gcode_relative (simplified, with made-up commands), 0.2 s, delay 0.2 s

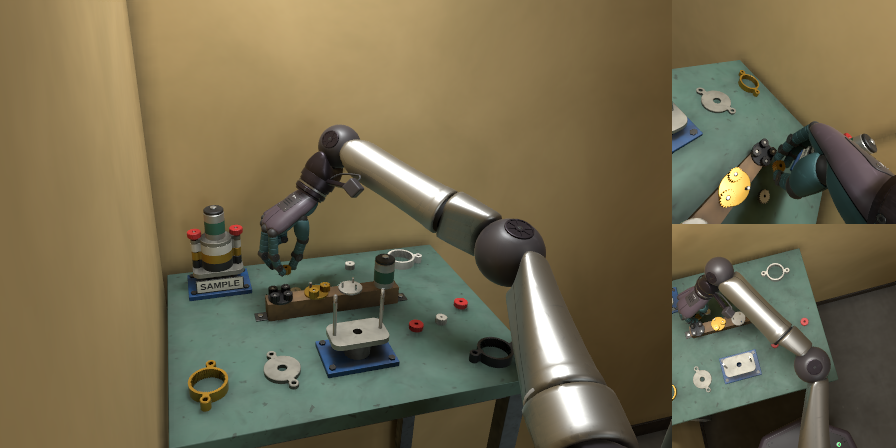R 670 87 86, 0 0 -100, -3 100 0, 9, tips 14 34 124, 24 59 126, 6 57 125, -10 40 59, -21 40 54. Base. Camera -135 406 585, 80 -42 -43, -45 -89 2

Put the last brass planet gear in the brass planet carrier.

G91 G1 X-1.6 Y-2.7 Z-2.6 A0.0 B-0.1 C-0.4 S0.0
M100 (ring) -0.9 1.1 -1.1
